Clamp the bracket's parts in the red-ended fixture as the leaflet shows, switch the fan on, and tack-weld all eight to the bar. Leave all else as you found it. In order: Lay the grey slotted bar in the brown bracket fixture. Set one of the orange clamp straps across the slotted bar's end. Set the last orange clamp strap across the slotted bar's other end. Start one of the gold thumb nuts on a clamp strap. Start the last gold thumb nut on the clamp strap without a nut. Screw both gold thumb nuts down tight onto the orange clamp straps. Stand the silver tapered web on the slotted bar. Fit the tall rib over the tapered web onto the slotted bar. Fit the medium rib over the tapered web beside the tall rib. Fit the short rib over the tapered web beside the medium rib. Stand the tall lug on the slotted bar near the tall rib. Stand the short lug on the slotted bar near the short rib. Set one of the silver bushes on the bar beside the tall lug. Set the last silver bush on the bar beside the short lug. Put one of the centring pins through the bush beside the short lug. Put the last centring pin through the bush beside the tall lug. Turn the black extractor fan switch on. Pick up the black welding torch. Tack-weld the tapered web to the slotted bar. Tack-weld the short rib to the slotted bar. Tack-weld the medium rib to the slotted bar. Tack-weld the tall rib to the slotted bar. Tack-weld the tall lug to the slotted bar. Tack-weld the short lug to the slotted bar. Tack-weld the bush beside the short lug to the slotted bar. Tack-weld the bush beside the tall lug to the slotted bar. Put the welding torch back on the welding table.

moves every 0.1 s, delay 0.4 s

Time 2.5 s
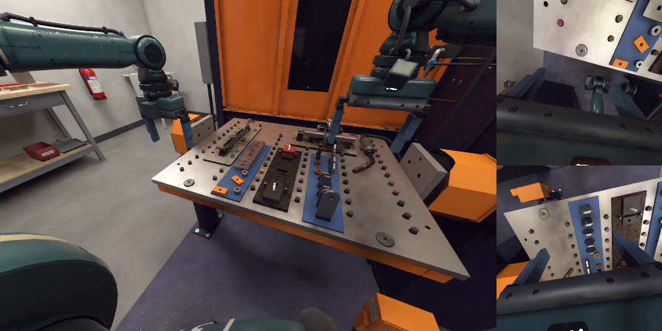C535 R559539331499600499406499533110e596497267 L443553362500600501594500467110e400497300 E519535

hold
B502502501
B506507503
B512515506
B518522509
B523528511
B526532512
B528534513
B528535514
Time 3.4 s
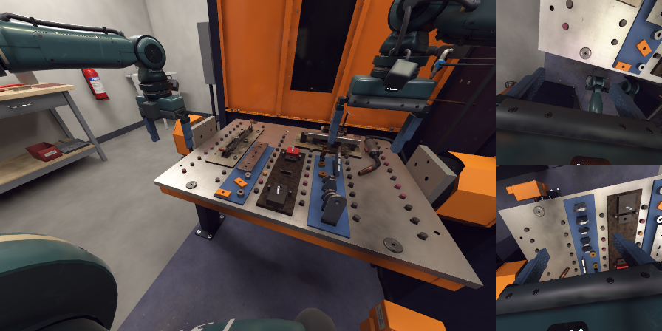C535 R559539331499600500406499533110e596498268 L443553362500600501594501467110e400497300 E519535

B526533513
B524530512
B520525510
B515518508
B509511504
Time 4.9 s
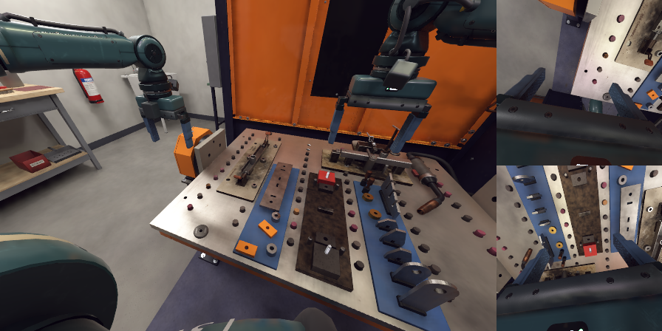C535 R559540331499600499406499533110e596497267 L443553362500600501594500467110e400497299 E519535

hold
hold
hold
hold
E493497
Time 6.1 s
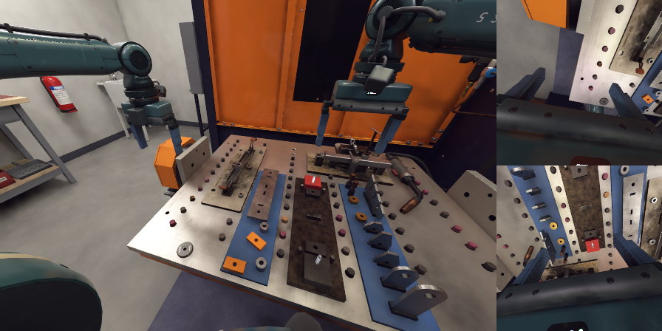C532 R544541338499600499402499520110e590499280 L426554352500600501598500480110e391498285 E511532

E378452
E408464
E444478
hold
hold
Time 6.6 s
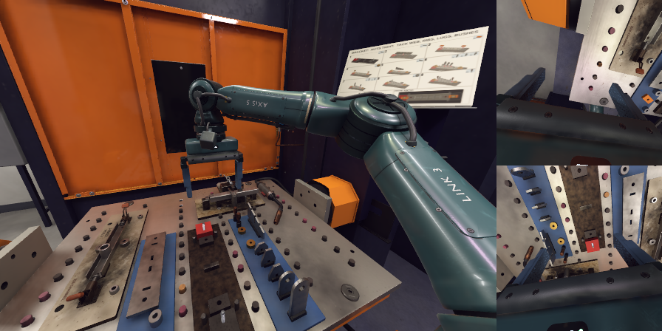C514 R455547336500600499417499445110e528505328 L361561262499600501583500556110e384505190 E466514

hold
hold
hold
hold
E502501
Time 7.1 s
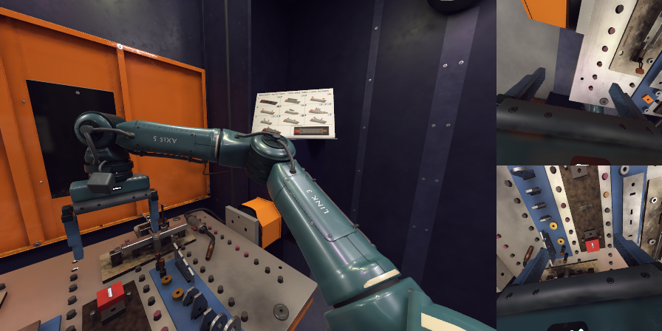C510 R434549325500600499429499430110e508507331 L357562234499600500571500571110e394506169 E455510

E517512
E546532
E581557
E612579
E630591
E633593
E619583
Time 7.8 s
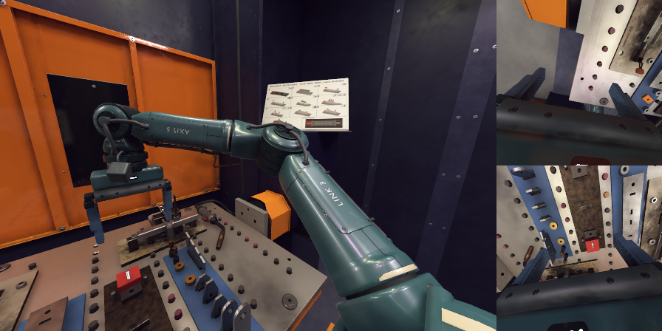C518 R456546337500600499416499445110e529504328 L361559264499600501584500555110e384503192 E467518

E589563
E553537
hold
hold
hold
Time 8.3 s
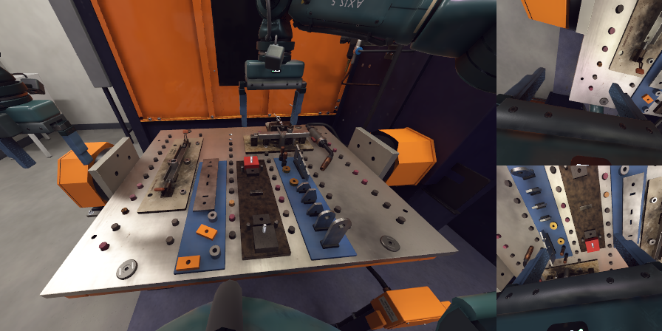C541 R522537347499600499400499500110e579495299 L403551338500600501600500500110e383495265 E500542

hold
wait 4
L500499500501499500500
L499498501502497500500
L499496501504496499500
L499495502505495499500e498496492
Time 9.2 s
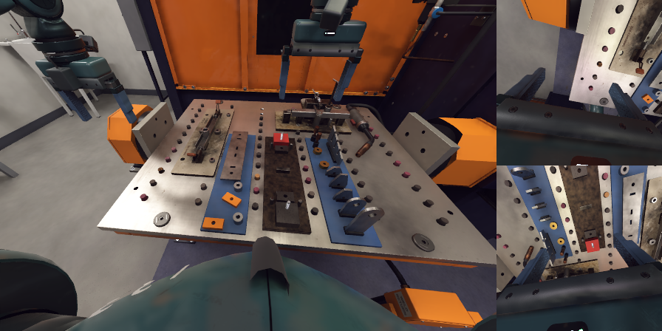C544 R532536345499600499400499509110e584494292 L413550346500600501600500491110e386494276 E505545

L499494502506493499500e499494490
L499494502506492498500e498495489
L498493502507491497500e497497487
L498491502508490497500e496497485
L499490502509489496500e496497484
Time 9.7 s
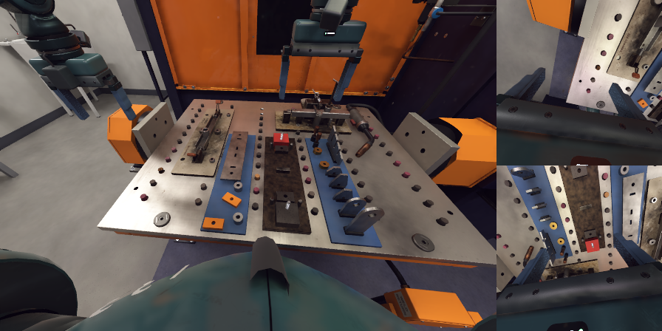C544 R532536345499600499400499509110e584494292 L412548347501600509600499501110e385493272 E505545

L499489503510488495500e495497482
L499489502511487494500e495497480
L499487502512486493500e494498478
L500486501512485491500e494500477
L501485501512485489500e494501477
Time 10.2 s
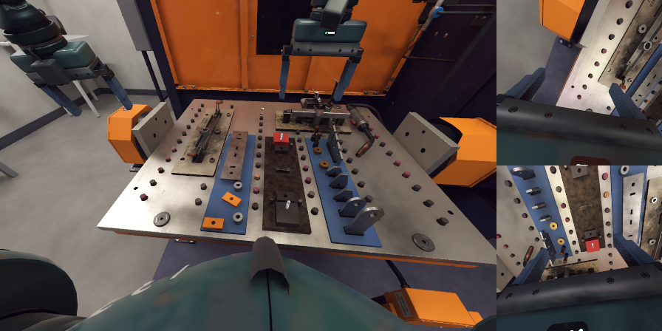C544 R532536345499600499400499509110e584494292 L411542348505596526598490520110e383491265 E505545

L501485501513485488500e493503476
L501483501514485487500e493504475
L499481502515486487500e493506474
L497479503517488488500e493508474
L492477505519491491500e493510474
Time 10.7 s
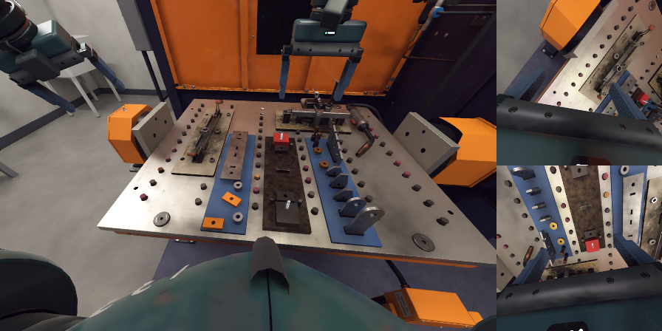C544 R532536345499600499400499509110e584494292 L412535349512586549585466540110e380491253 E505545

L487474507522493495500e493512475
L482469509526496501500e492515476
L479465509529500507500e492517477
L479462507530503513500e493518479
L483462503529504518500e494518482
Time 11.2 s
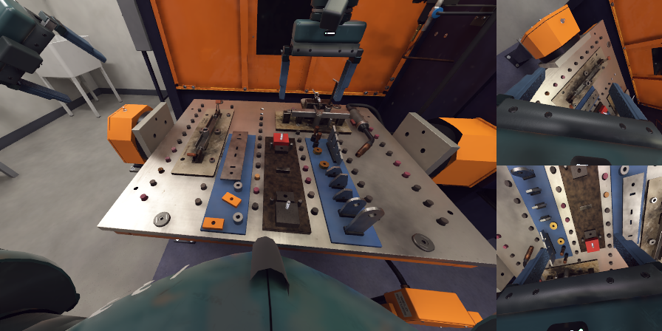C544 R532536345499600499400499509110e584494292 L407522351513561578570439536110e376496239 E505545

L489463500528505521500e495517484
L494465496528507523500e495519487
L501468493527509523500e494521489
L508470490526510523500e493523492
L516474488525512523500e493524497
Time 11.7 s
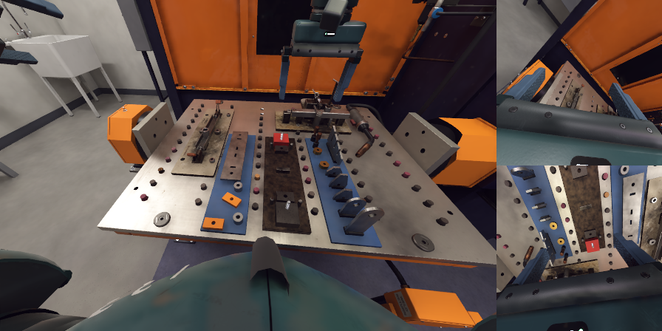C544 R532536345499600499400499509110e584494292 L399503353509517598588452500110e373505229 E505545

L523479485525514522500
L531485483524517520500
L539491481523521519500e491531511
L546499480521524519500e492529520
L550507479518527519500e493526526
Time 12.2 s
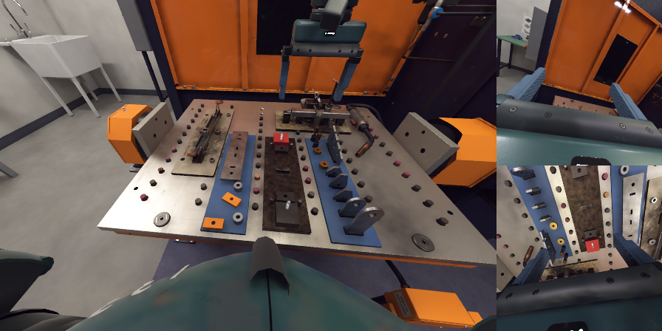C544 R532536345499600499400499509110e584494292 L405491347528482594595494470110e369517225 E505545

L553515478516528520500e494522530
L553523477513528522500e495518533
L550530476511527524500e497511533
L546537476509526526500e499506533
L539542478508525528500e502502532
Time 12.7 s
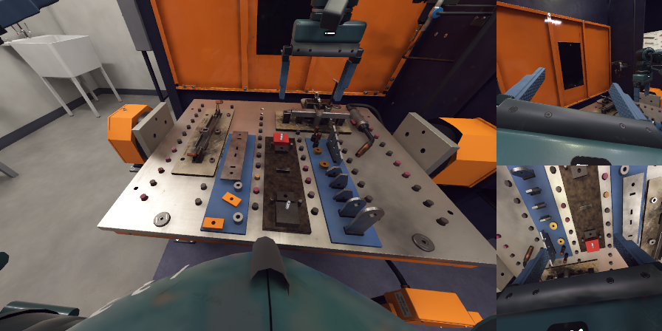C544 R532536345499600499400499509110e584494292 L432493336577473557563545436110e365531236 E505545

L531546480506522530500
L522548483505520532500e504495531
Re500498500 L513549486504517533500e505490528
L504547490503515533500e507486524
L495548493503513537500e507482523
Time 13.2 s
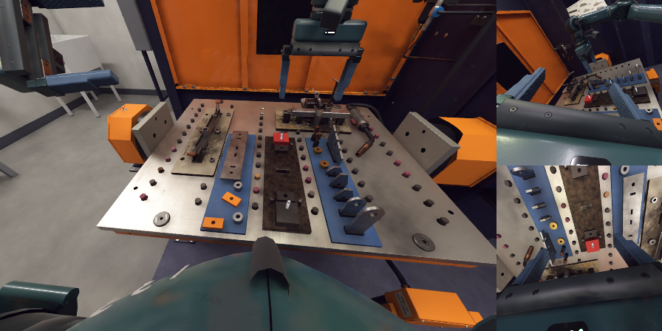C544 R532536345499600499400499509110e584494292 L453514324598513516502571429110e365534252 E505545

L487545497503511539500e508479523
L480536500502508535500e508479518
L475527503501505531500e507482514
L472520505501503529500e507482511
L471515505501501528500e507482509
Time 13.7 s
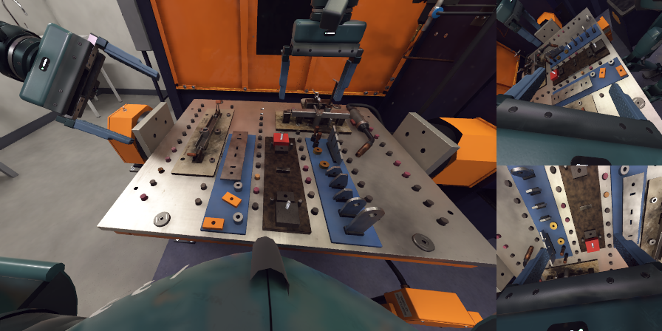C545 R532536345499600499400499509110e584494292 L452535321578562498450560438110e368528265 E505545

L471510505502499526500e506483506
L471505505502498523500e506484505
L473501505501498520500e505485503
L475499504501498518500e505486502
L479497503501498516500
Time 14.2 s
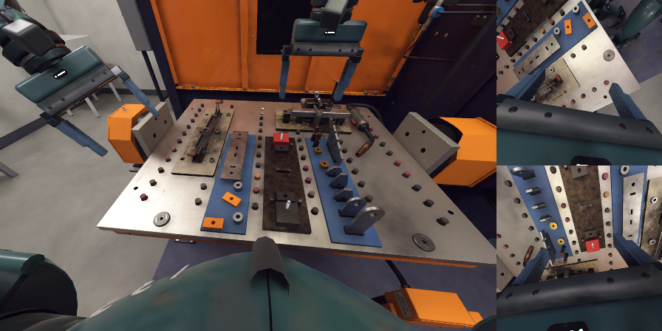C544 R532536345499600499400499509110e584494292 L436545323533594497424525441110e372518270 E505545

L482496503501498513500
L486496502501498510500
L490497501501498507500
L494498500500499504500
hold
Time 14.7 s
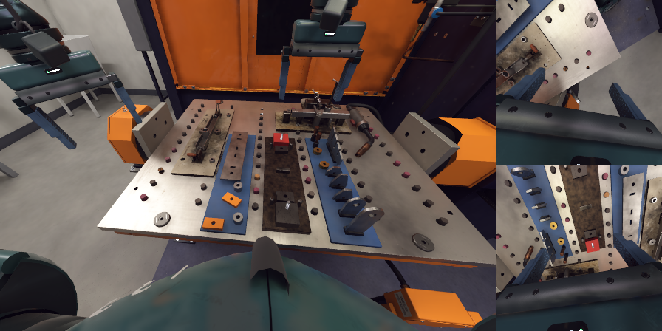C544 R532536345499600499400499509110e584494292 L426545325507600499422505438110e374512272 E505545

hold
hold
hold
hold
hold
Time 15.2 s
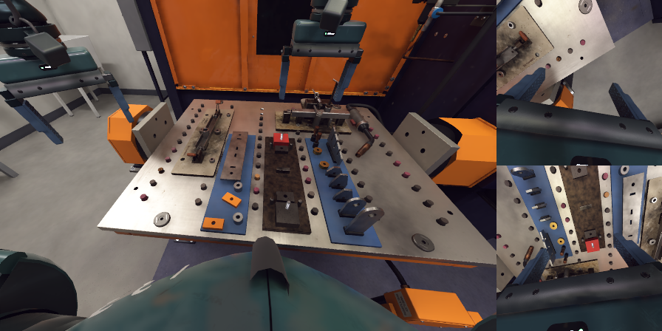C544 R532536345499600499400499509110e584494292 L423544325500600500423500437110e375511272 E505545

hold
R490508503500500500466
R478516506
R467524510 L500501500
R462528512
R459531512
R458532513
R458531513
R458531513
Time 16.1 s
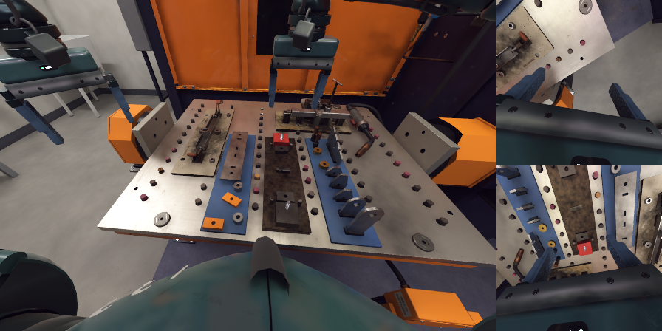C544 R520545349500600499400500509079e575498298 L423544325500600500423500437110e375511272 E505545

R459531512
R461533512
R469538510e465523505
R478542507
R490538503
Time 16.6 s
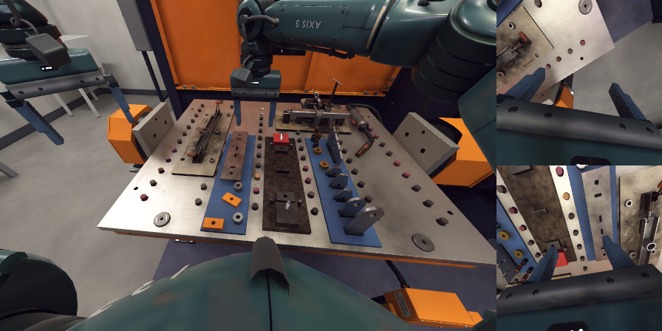C544 R498562355499600498400500509076e555508305 L423544325500600500423500437110e375511272 E505545

R497529501
R500515501
R500505500
hold
hold
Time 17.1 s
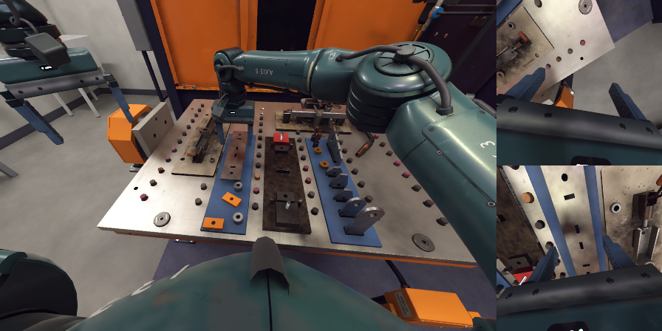C544 R489581358499600499400500509076e544519308 L423544325500600500423500437110e375511272 E505545

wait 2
R500507499
R499515498
R499518498
R500515500
R500509500
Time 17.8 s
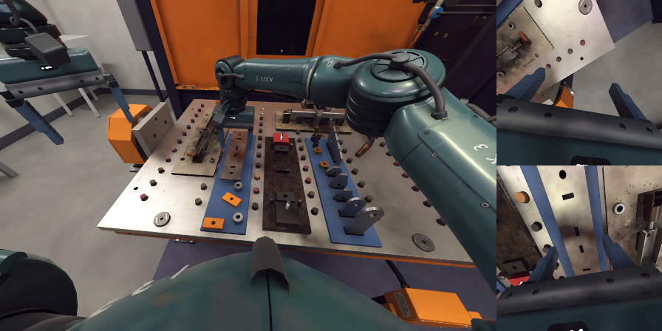C544 R488583358499600499400499510076e544520308 L423544325500600500423500437110e375511272 E505545

hold
hold
R500500500500500500460
R500500500500500500460
R500500500500500500460
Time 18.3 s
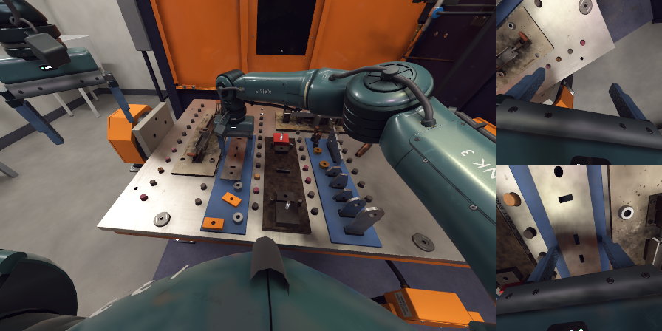C544 R488589357499600499400499510076e544523309 L423544325500600500423500437110e375511272 E505545

R500500500500500500460
R500500500500500500460
R500500500500500500490
R501498500500500500490
R502489499500500500490
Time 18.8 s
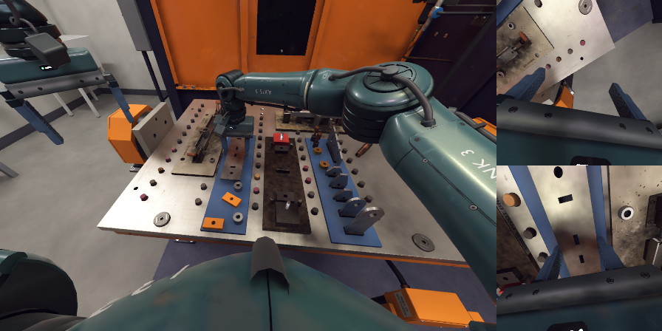C544 R488589357499600499400499510058e544523309 L423544325500600500423500437110e375511272 E505545

R506479496
R518473490
R532474483501500500500
R540480479501500500500e550473493
R542485476501500500500e551476489
R542490475501500500500e549481487
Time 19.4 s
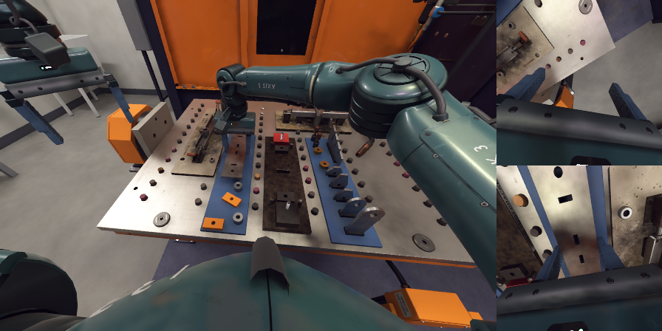C545 R493582354500600499400500509058e550518308 L423544325500600500423500437110e375511272 E505545

R542491476501500500500e548485484
R541494477501500500500e544489483
R537499479501500500500e539493483
R525507485e524499490
R512512493e511504497
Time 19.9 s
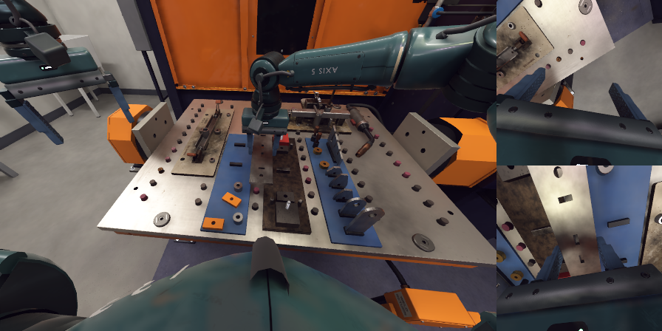C545 R513577344499600502400499509058e576508303 L423544325500600500423500437110e375511272 E505545

R503510498e502504501
hold
hold
hold
hold
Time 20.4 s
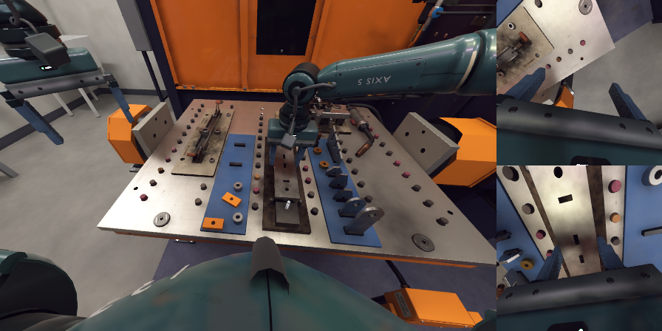C545 R524582337500600503400499509058e587508298 L423544325500600500423500437110e375511272 E505545

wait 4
R500500501
R500504502
R500504500
R499501498
R499499497
R500500498499500500500
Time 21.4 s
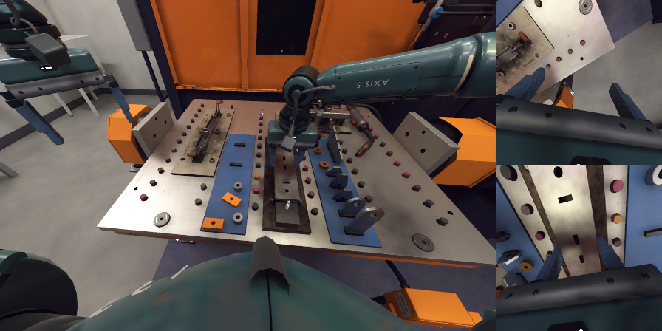C545 R524583338499600503400499509058e587508299 L423544325500600500423500437110e375511272 E505545

R500502498498501500500
R500503498497500500500
R500502499
R500501499498500500500
R499500499
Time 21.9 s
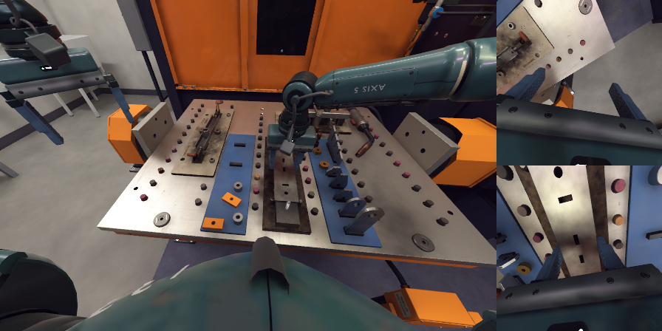C545 R524584337499600502400499510058e587509299 L423544325500600500423500437110e375511272 E505545

hold
hold
hold
R500500499500500500518
hold
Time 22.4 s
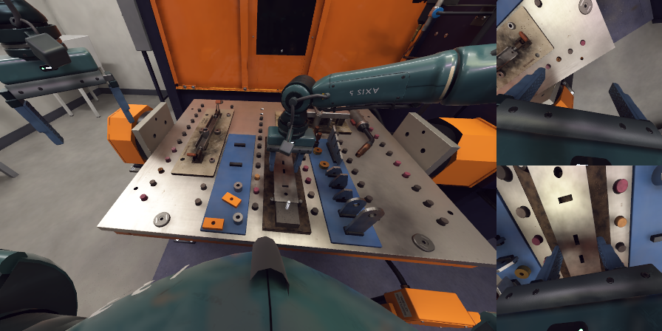C545 R524586337499600499400500510058e586511300 L423544325500600500423500437110e375511272 E505545

hold
hold
hold
hold
R500494500
R499483499
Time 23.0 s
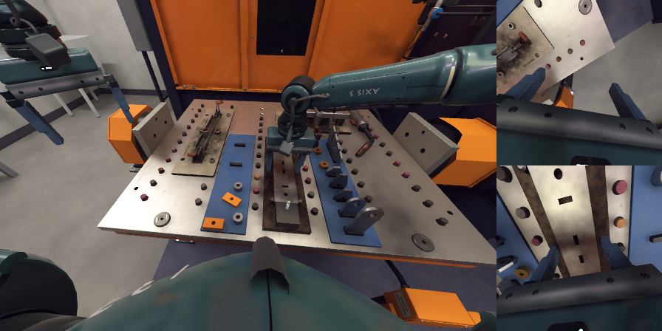C544 R524586337499600499400500510076e586511300 L423544325500600500423500437110e375511272 E505545

R491477495500503500486
R479480486500508500500
R467490479500512500500e479485502
R462500475500515500500e472488504
R460507473500515500500e469492506 Le500497498
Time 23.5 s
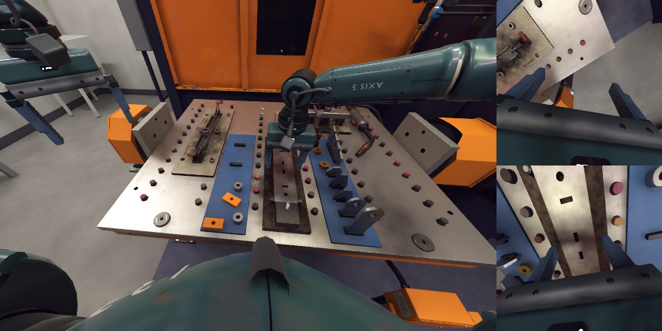C544 R521580336499600499401499513067e586508299 L423544325500600500423500437110e375511272 E505545

R459509473500515500500e467495506
R459509474500515500500e465495505
R460509474500515500500e464496504
R465507477500513501500e469496502
R473506483500510501500
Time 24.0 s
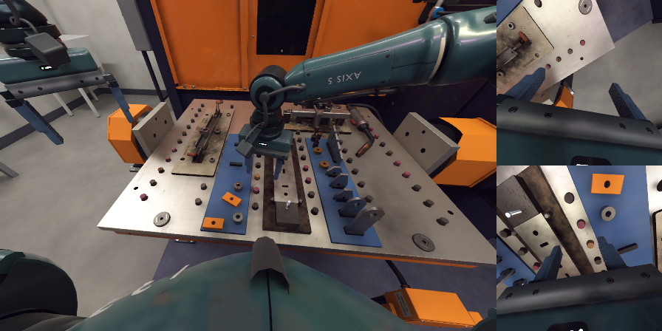C544 R503580324500600499406500535062e572502301 L423544325500600500423500437110e375510272 E505545

R484504490500507501500
R493501496
hold
hold
R500500500
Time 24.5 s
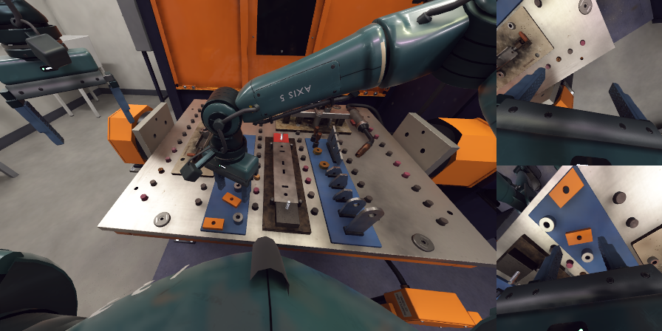C544 R487584313499600499416500555062e557501302 L423544325500600500423500437110e375511272 E505545

R500503499
R501510499
R502514499
R501514500
R501510500
R500505500
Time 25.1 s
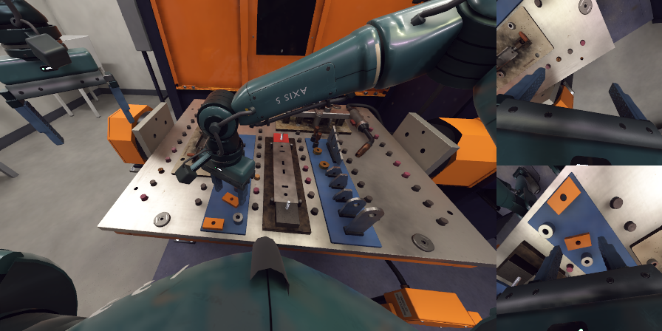C544 R487586313499600499416500555062e557502303 L423544325500600500423500437110e375511272 E505545

hold
hold
R500500500499499500460
R500500500499499500460
R500500500500500500460
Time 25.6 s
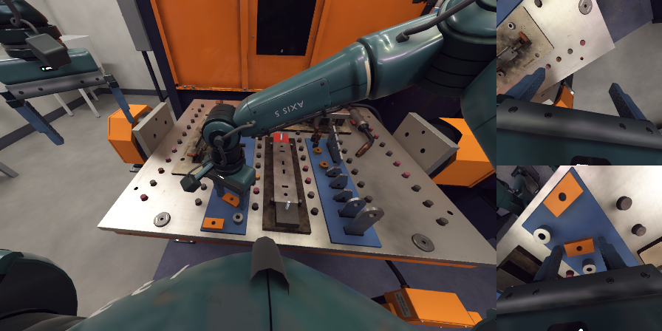C544 R488590313499600499416500555062e556504304 L423544325500600500423500437110e375511272 E505545

R500500500500500500460
R500500500500500500460
R500500500500500500490
R502494500500502500490
R504483499500504500490
R509479498500509500500
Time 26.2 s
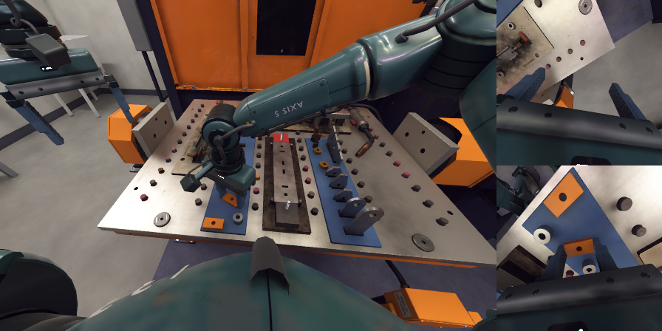C544 R488590313499600498416500554045e556504304 L423544325500600500423500437110e375511272 E505545

R515484495500514499500
R520490494500518499500e515484490
R521492494500519500500e516484489
R520493494500520500500
R520493494500520500500
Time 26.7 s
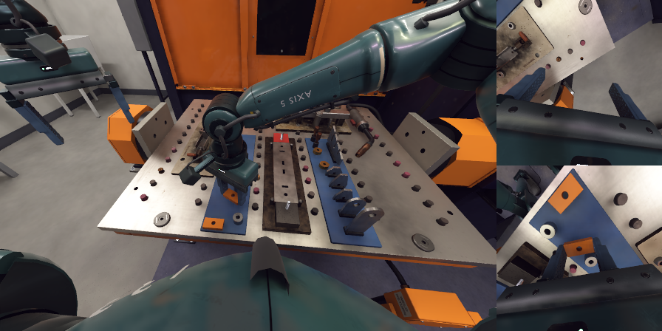C544 R490584312499600499421500562045e561500301 L423544325500600500423500437110e375511272 E505545

R521493494499519500500
R521492494499519500500
R521493494500519499500
R520493494500519499500
R520493494500519500500
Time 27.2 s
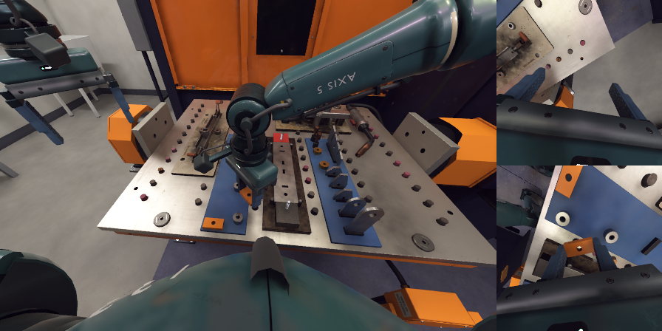C544 R502579309499600499450500587045e570492296 L423544325500600500423500437110e375510272 E505545

R520492495500519500500e515488484
R520492494500519500500
R520492494499519499500
R518496495499517500500
R513500496500512500500
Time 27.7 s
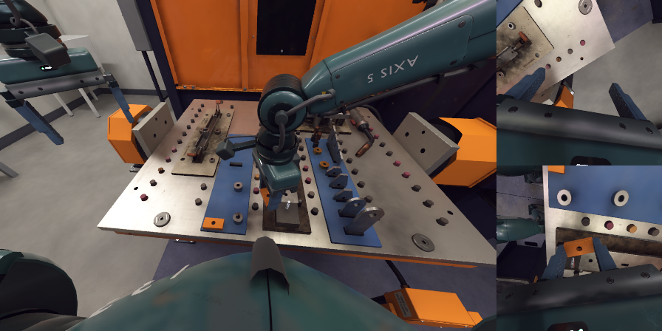C544 R512576306499600499480501598045e579487289 L423544325500600500423500437110e375511272 E505545

R508501498500507500500
R503501499500503499500
hold
R500500500
hold
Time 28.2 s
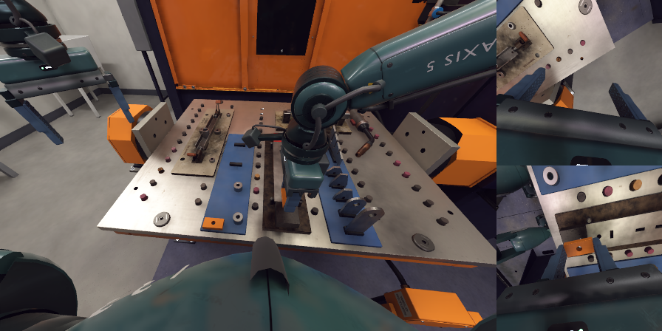C544 R521574303499600499508501600045e585484283 L423544325500600500423500437110e375510272 E505545

hold
hold
R500502501
R500504501
R500505501
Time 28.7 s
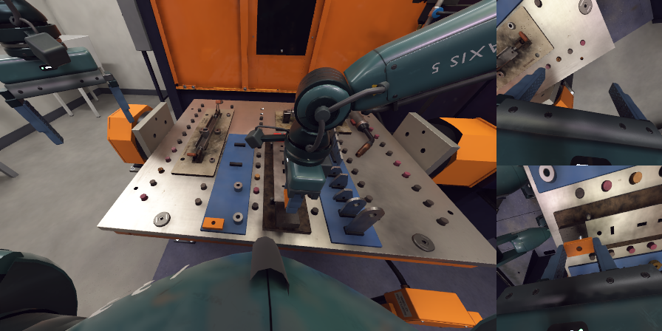C544 R521574303500600499510501600045e585484283 L423544325500600500423500437110e375510272 E505545

R500505500501500500500
R500505500
R500505500
R500505500
R500506500
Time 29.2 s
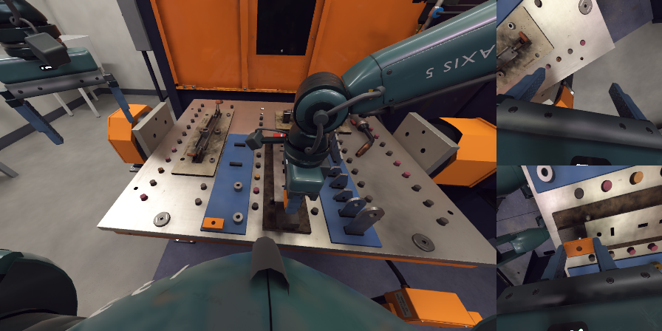C544 R521576304500600499510501600045e584484284 L423544325500600500423500437110e375510272 E505545

R500506500
R500505500
R500505499
R500505499
R500505500
